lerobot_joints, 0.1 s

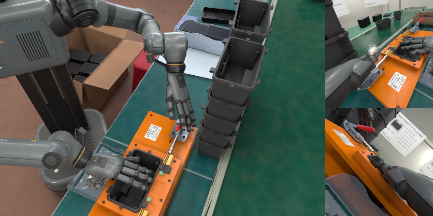R joints 78 28 -82 83 -136 27 -142, 560 192 52, 30 23 -93, 49 79 36, 28, tips 61 102 74, 33 140 100, 6 154 100, -22 144 97. L joints -27 52 33 136 70 -78 39, 409 393 132, -3 -41 -91, -96 -25 14, 29, tips 58 -103 74, 34 -145 93, 6 -153 101, -22 -145 97. Torso joints 547. Camera 899 177 840, -56 24 -79, 37 93 2
{"right_j1.pos": 77.6, "right_j2.pos": 27.6, "right_j3.pos": -81.6, "right_j4.pos": 82.6, "right_j5.pos": -136.0, "right_j6.pos": 26.5, "right_j7.pos": -142.1, "right_grip.pos": 30, "right_thumb_x.pos": 60.7, "right_thumb_y.pos": 102.1, "right_thumb_z.pos": 74.0, "right_index_x.pos": 32.9, "right_index_y.pos": 139.7, "right_index_z.pos": 100.5, "right_middle_x.pos": 5.6, "right_middle_y.pos": 154.3, "right_middle_z.pos": 99.8, "right_ring_x.pos": -21.9, "right_ring_y.pos": 144.2, "right_ring_z.pos": 97.2, "left_j1.pos": -26.5, "left_j2.pos": 52.1, "left_j3.pos": 32.7, "left_j4.pos": 135.8, "left_j5.pos": 69.9, "left_j6.pos": -78.3, "left_j7.pos": 38.8, "left_grip.pos": 30, "left_thumb_x.pos": 57.6, "left_thumb_y.pos": -103.2, "left_thumb_z.pos": 74.0, "left_index_x.pos": 33.6, "left_index_y.pos": -145.0, "left_index_z.pos": 92.9, "left_middle_x.pos": 5.6, "left_middle_y.pos": -152.7, "left_middle_z.pos": 101.4, "left_ring_x.pos": -21.9, "left_ring_y.pos": -144.6, "left_ring_z.pos": 97.0, "t1.pos": 547.4}

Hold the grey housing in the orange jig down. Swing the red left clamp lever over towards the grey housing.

{"right_j1.pos": 78.8, "right_j2.pos": 26.8, "right_j3.pos": -83.4, "right_j4.pos": 81.2, "right_j5.pos": -133.1, "right_j6.pos": 27.0, "right_j7.pos": -143.7, "right_grip.pos": 14, "right_thumb_x.pos": 59.8, "right_thumb_y.pos": 102.1, "right_thumb_z.pos": 74.0, "right_index_x.pos": 32.9, "right_index_y.pos": 142.5, "right_index_z.pos": 96.6, "right_middle_x.pos": 5.6, "right_middle_y.pos": 140.3, "right_middle_z.pos": 113.2, "right_ring_x.pos": -22.3, "right_ring_y.pos": 144.3, "right_ring_z.pos": 97.2, "left_j1.pos": -26.8, "left_j2.pos": 52.1, "left_j3.pos": 33.4, "left_j4.pos": 135.9, "left_j5.pos": 70.6, "left_j6.pos": -78.9, "left_j7.pos": 38.5, "left_grip.pos": 28, "left_thumb_x.pos": 57.6, "left_thumb_y.pos": -103.1, "left_thumb_z.pos": 74.0, "left_index_x.pos": 32.7, "left_index_y.pos": -140.1, "left_index_z.pos": 99.3, "left_middle_x.pos": 5.6, "left_middle_y.pos": -152.8, "left_middle_z.pos": 101.3, "left_ring_x.pos": -22.3, "left_ring_y.pos": -144.5, "left_ring_z.pos": 97.1, "t1.pos": 546.9}
